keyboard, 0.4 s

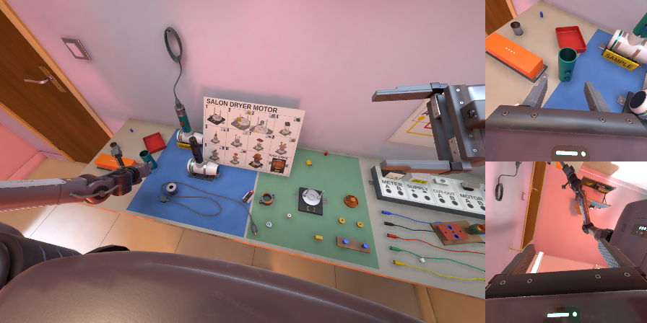R 229 202 212, -97 19 16, -9 34 -94, 110. L -428 631 434, -20 64 74, 96 0 27, 64. Base. Camera 755, 0 81 59, 100 0 0

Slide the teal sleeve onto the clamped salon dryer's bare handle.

L> a10 f12 w26 q2
